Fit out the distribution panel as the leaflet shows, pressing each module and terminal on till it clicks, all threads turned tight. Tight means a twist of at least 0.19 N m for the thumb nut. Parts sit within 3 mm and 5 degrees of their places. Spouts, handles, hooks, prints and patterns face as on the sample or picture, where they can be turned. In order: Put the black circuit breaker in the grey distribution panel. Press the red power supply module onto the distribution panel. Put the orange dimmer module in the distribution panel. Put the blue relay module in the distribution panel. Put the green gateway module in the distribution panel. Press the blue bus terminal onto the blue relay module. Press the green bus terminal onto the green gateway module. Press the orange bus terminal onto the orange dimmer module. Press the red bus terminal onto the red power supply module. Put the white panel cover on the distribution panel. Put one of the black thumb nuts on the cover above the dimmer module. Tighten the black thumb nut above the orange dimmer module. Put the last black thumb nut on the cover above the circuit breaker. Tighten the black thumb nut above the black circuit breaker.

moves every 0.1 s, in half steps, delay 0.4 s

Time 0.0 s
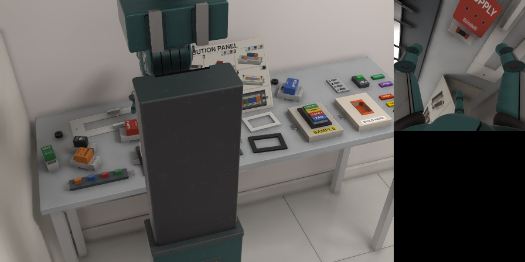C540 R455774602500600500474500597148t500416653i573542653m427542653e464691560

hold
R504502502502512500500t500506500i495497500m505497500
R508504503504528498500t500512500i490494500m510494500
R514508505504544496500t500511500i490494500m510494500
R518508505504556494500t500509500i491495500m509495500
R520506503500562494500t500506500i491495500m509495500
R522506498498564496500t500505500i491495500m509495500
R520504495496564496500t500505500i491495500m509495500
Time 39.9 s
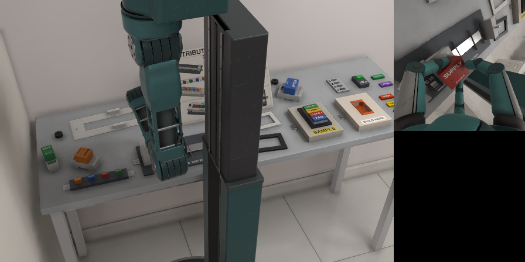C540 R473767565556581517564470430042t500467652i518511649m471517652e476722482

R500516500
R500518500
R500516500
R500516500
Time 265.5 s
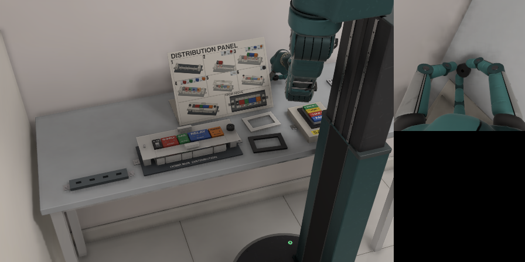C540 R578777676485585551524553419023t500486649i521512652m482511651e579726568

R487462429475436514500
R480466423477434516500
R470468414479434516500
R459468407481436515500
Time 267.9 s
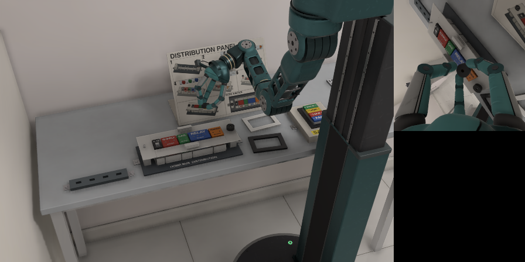C540 R496755587459577451574560531023t500486649i521512652m482511651e555730559

R399510433515470507500
R401510433515472509500
R409510439515476507500
R420508446513478507500
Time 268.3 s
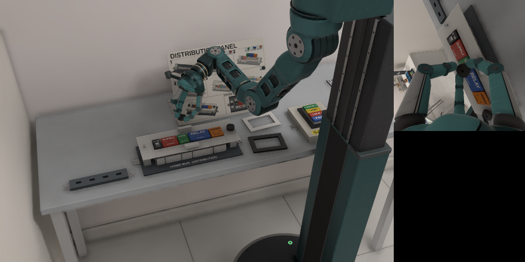C540 R475757573467579449561559552023t500486649i521512652m482511651e542726559

R441504462510484505500
R462502475506490504500
R483502487
hold
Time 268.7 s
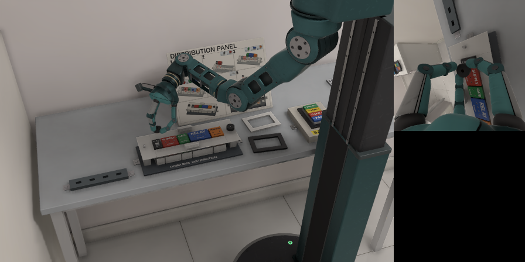C540 R456760560474583451547555569023t500486649i521512652m482511651e528719557

hold
hold
hold
R498512502502500502500
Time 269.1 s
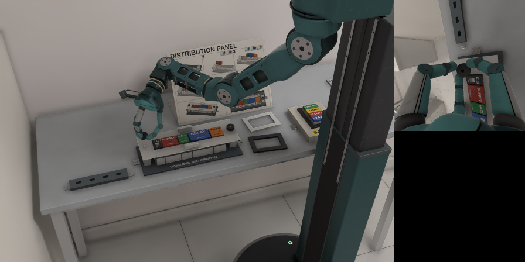C540 R449760556475584453541553574023t500486649i521512652m482511651e523716557

R496524504
R498526504502500502500
R498522504
R498518502
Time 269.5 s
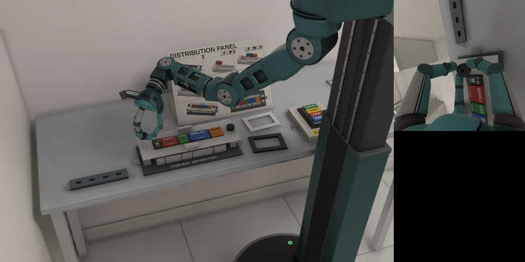C540 R449760556475584453541554574023t500486649i521512652m482511651e524717557

R498516500
R500514500
R500514500
R500512500
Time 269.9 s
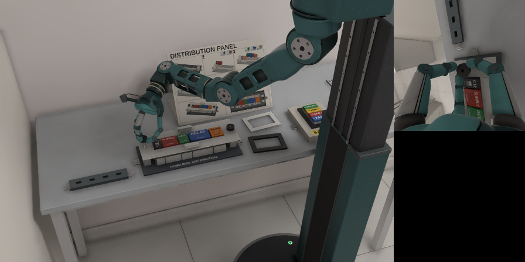C540 R448766557474585454540553574023t500486649i521512652m482511651e523716558

R500514500502504500500
R500514500502522500500m508495497
R500512498500542500500
R500512498500556500500
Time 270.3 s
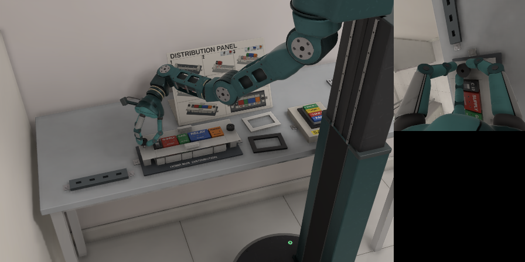C540 R448768557474585454540553574023t500486649i521512652m482510651e522715558

R500512498500558500500
R500512498500558500500
R500512496498558498500
R500512496498558498500
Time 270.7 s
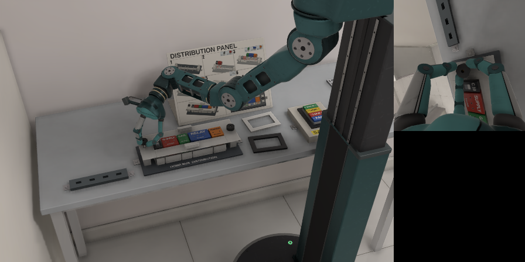C540 R448768557465585460553553566023t500486649i521512652m482510650e532725551

R500512496500552500500
R500510498500534500500
hold
R500512498500504500500i490494496
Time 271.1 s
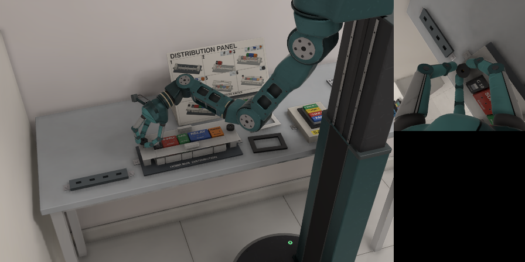C540 R448768558453585477575553539023t500486649i521512652m483510650e544734540

hold
hold
hold
R500508498498482498500
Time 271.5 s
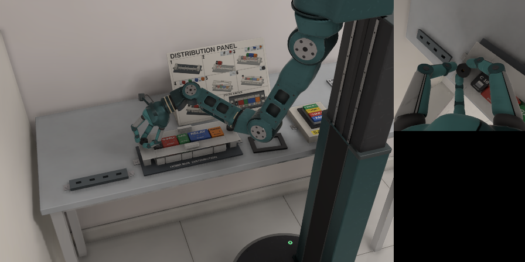C540 R447768558448585487581553524023t500486649i522512652m483510650e547736536

R500504498498464498500
R500500498498448498500
R500496498500442498500
R500492498500438498500
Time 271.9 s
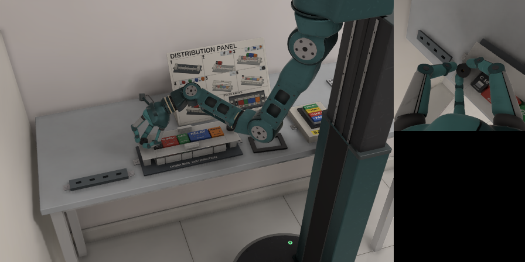C540 R447768558448584487581554524023t500486649i522512652m483510650e547735536

R500490498498438500500
R500484500498440500500
R500478500498448498500
R500472498500466498500
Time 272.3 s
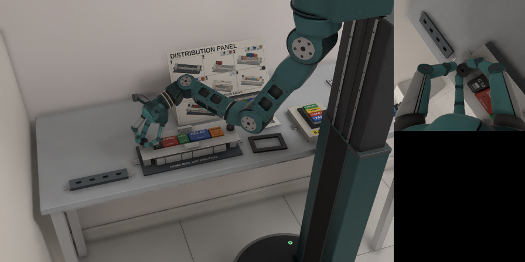C540 R448768557457585469568553551023t500486649i522512652m482510651e536729547

R500474498
R502484498500496500500
hold
hold
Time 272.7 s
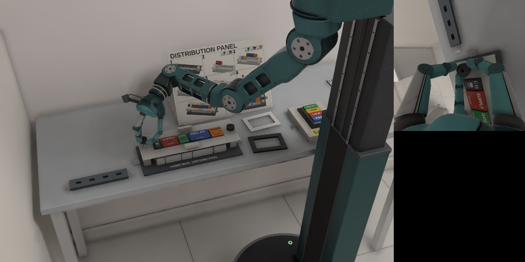C540 R448764556472585454543553573023t500486649i521512652m482510651e524717557

hold
hold
hold
hold
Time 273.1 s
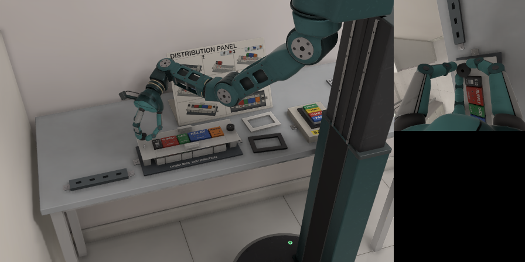C540 R448761556474585453541553574023t500486649i521512652m482510651e523716557

hold
hold
R500512500502500502500
R500524500502500504500
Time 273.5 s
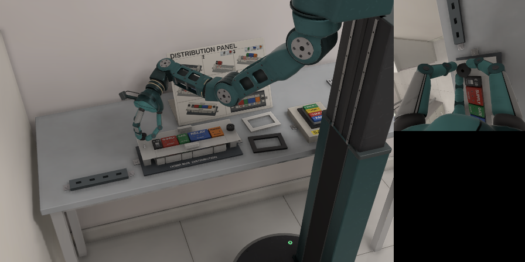C540 R448762556474585453541553574023t500486649i521512652m482510651e523716557

R502526500502502504500
R502520500502502504500
R502516500
R500514500
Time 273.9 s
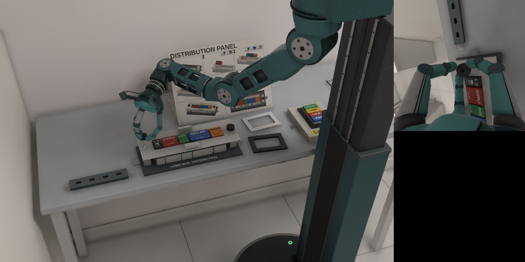C540 R448763556473585454540553575023t500486649i521512652m482510651e524717557

R500514500
R500514500
R500514500
R498510500500504502500
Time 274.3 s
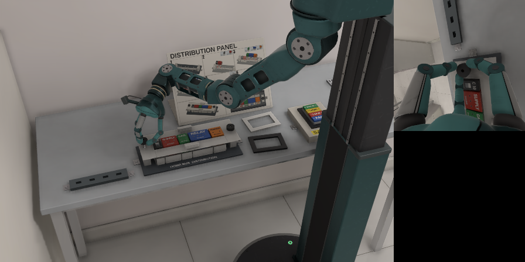C540 R449767556471585455540553575023t500486649i521512652m482510651e524717556

R498506500502522500500
R498504498502542500500
R498504498500556500500
R498502498500558500500
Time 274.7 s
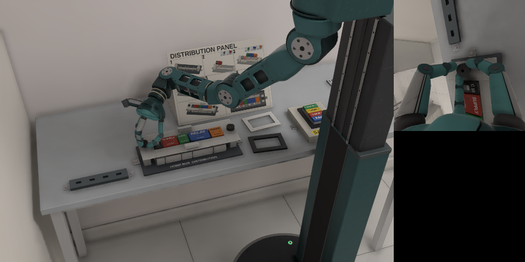C540 R449770556471585455540553575023t500486649i521512651m482511651e524717556

R498502498500560500500
R498504498500560502500
R498504498500560502500
R498502498500554502500
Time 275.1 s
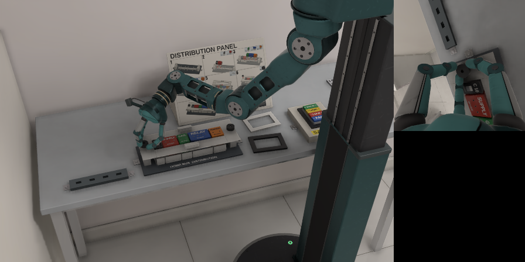C540 R448770556460585466560553560023t500486649i520512651m481511651e536729547

R498502498500536500500
hold
hold
R498502500
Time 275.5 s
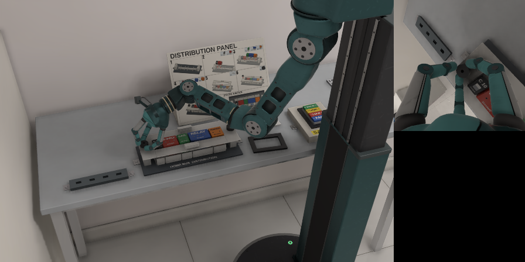C540 R448770557450585485579553532023t500486649i520512651m481511651e548736536

hold
Rt500496501i495497498m505497498
Rt500489503i501501500m497502500
Rt500484503i506503501m492504501
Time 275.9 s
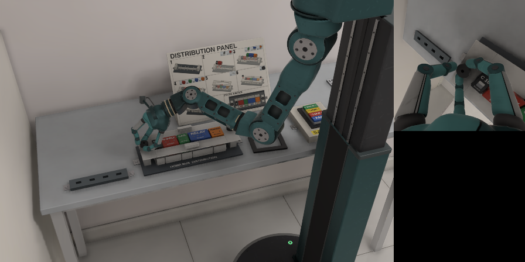C540 R448770557448585490582552523023t500486649i521512651m481511651e549736534

Ri506504501m492505501
Ri506503501m493504501
Ri503502500
Ri501500500m496502501
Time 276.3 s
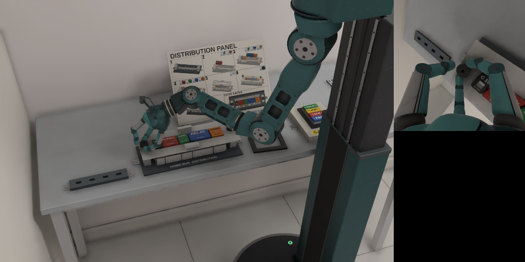C540 R447770557448585490582553523033t500476652i522513652m479512651e549736534

R500500498502500498500
R498500500505500482500m496502501
R498498500507498463500
R496496502510498449500m496502502
R498496502514498441500m499501501
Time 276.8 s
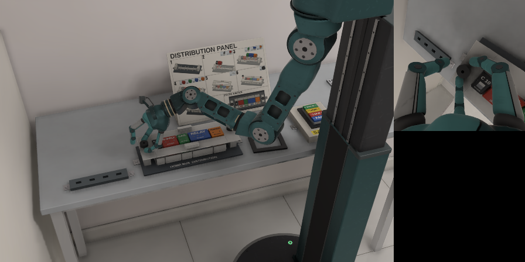C540 R447770557448585490582553523045t500469652i527516652m474515652e549736534

R498494504512500445500m501499500
R500494502511500455500
R500496502506500473500m502499499
hold
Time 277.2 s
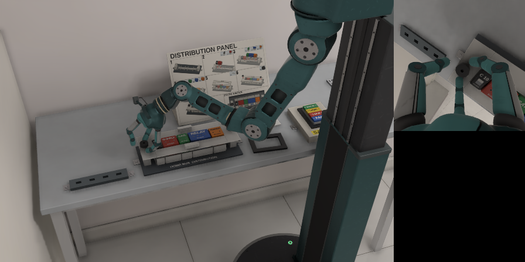C540 R448770557473596495593528526047t500469652i527516652m471517653e536731538

hold
hold
Rt500502500i498499500m502499500
Ri497498499m503498499
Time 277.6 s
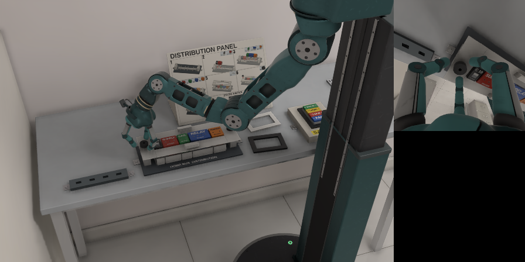C540 R448770558500600500596500527046t500469652i527516652m472516653e526725539

Rt500508497i489494496m511494496
Rt500501500i499500500m501500500
Rt500506498i493496498m507496498
Rt500511496i487493494m513493494
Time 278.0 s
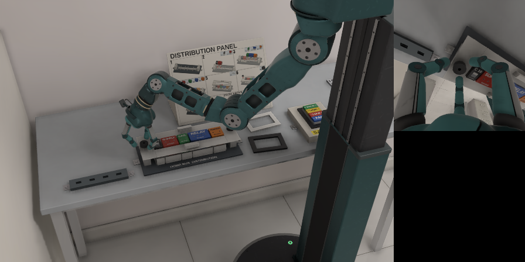C540 R449770558500600500596500527044t500470652i526515652m473515652e526725539

R502500502t500514495i484491492m516491492
R513500515501498492500t500494503i506504503m495503503
R520500529505498484500t500490504i509505504m493504504
R502504532t500490504i510506505m492505504
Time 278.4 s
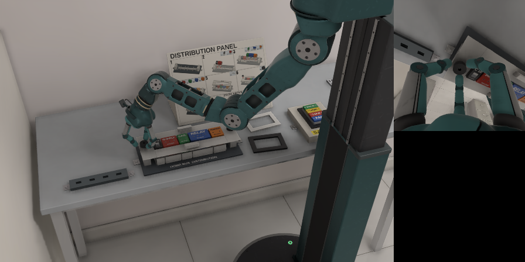C540 R448770558499600500596500527031t500475651i520512650m479512651e526725539

R475508518i504502501m496502501
R457504493t500499500m500500499
R460500471500500500500t500502499m502499499
R474498452t500503499m508496498
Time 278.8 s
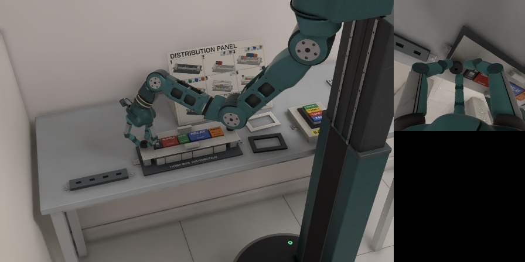C540 R451770561506600502596494528038t500471653i523513652m477513653e524723541

R496500452m511494497
R525502462
R545500481m501499500
R556500502i495497499
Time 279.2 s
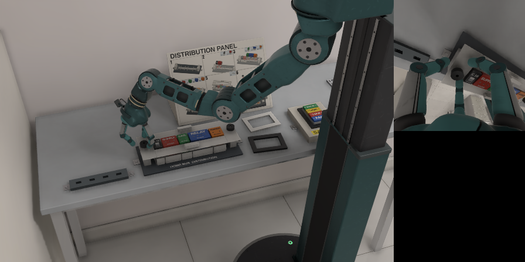C540 R445770559507600502596493528046t500470653i524514652m469518654e518720540

R548496521i491495498
R519496541i494496499
R492500549i498499499
R471506546t500506498i501500500
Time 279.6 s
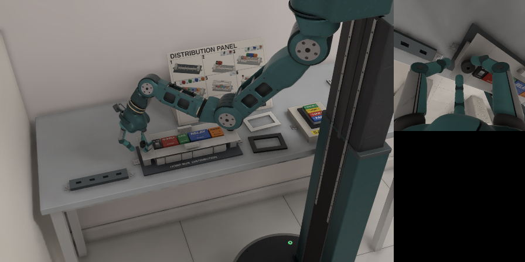C540 R449770554507600502596493528043t500472653i531518654m477513652e525725537

R460508529t500508497
R456502497
R460498471t500501500
R474500450t500499501
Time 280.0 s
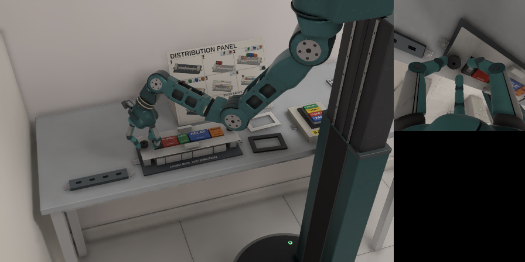C540 R451770560506600502596493528041t500467654i523513652m477514652e524724541

R494502450m511494497
R523502464
R545498483m501499499
R556498502i495497499m499501500
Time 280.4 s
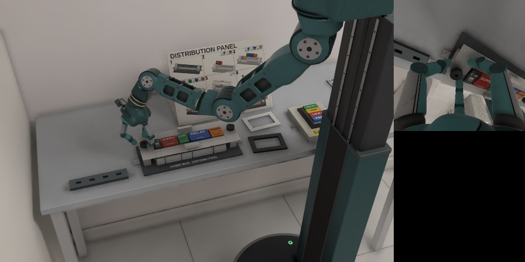C540 R445770559507600502596493528043t500473652i524514652m469518654e519720540

R548496521i491495498m498501501
R519496539
R494502549i499499500
R471506546t500506498
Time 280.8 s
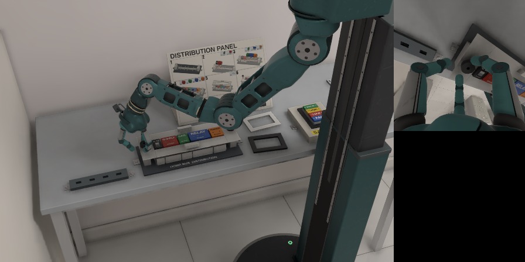C540 R449771554507600502596493528042t500472652i530517654m478513652e525725537

R460508531t500508498
R456502497
R460498471t500501500
R474500450t500499500m508496498
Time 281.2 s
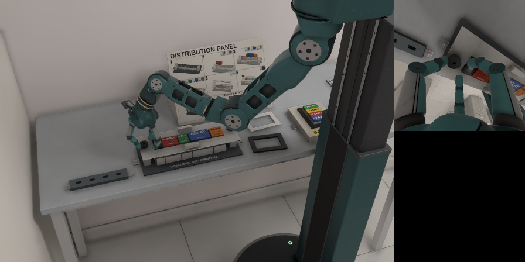C540 R451770560506600502596493528042t500467654i523513652m476514653e524724541

R494502450m511494497
R523502464
R545498483m501499500
R556498502
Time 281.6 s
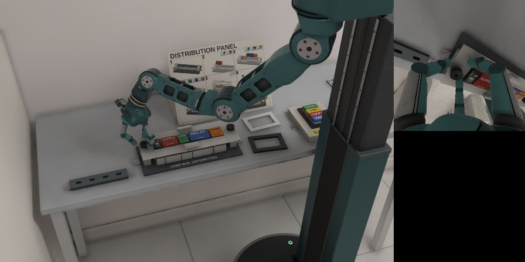C540 R445770559507600502596493528043t500474652i523513652m469518654e519720540

R548496519i492495498m498501501
R521496539
R494502549t500501500i499499499
R469506546t500506499
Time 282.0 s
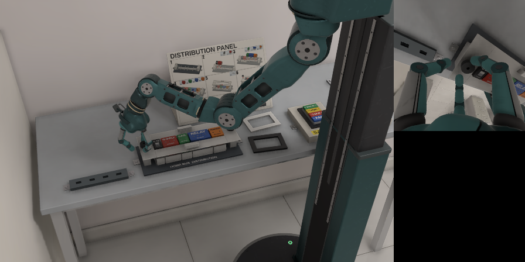C540 R449771554507600502596493528042t500472652i530517654m478513652e525725537

R460508531t500508498
R456502499
R462500471t500501500i501500501m502499499
R474500450t500499501m507496498
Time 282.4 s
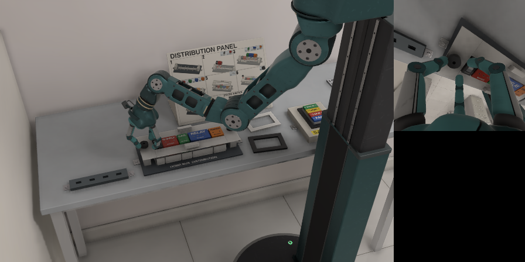C540 R451770560506600502596493528041t500467653i523513652m476514653e524724541

R494502448m511494497
R523502464t500499500m507496498
R545498483m502499500
R556498504i495497498m499500500
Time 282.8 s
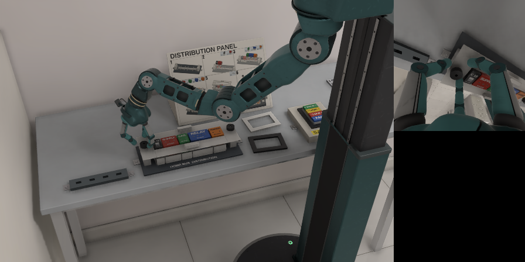C540 R445770559507600502596493528043t500473652i524514652m469518654e519720540

R548496521i491495497
R519498539
R492502549i499499500
R471504546t500507499
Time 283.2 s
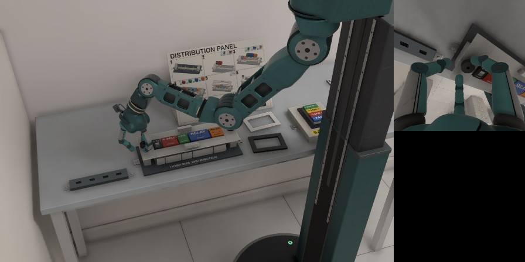C540 R449771554507600502596493528043t500472652i530518654m477513652e525725537

R460506529t500509498
R456502497t500504499
R462500471t500500499
R474500450t500499500m507496499
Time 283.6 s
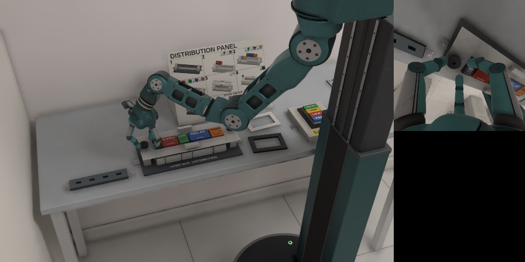C540 R451770560506600502596493528041t500468653i523513652m476514652e524724541

R492504452m511494498
R517504485499500508500t500499501
R533498518495500514500m502499500
R534498524495500512500m499501500
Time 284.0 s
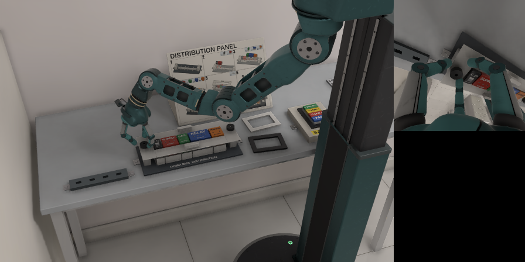C540 R445770559507600502596493528043t500473652i524514652m469518654e519720540

hold
hold
hold
hold
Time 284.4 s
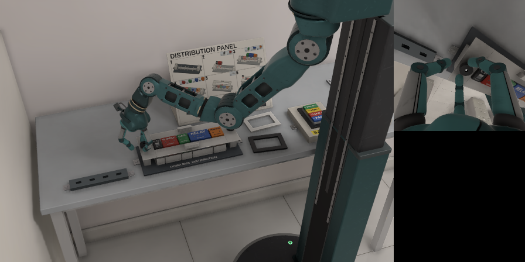C540 R448771557501600500596499528038t500472653i524514653m478513652e526725539

hold
hold
R502496502
hold
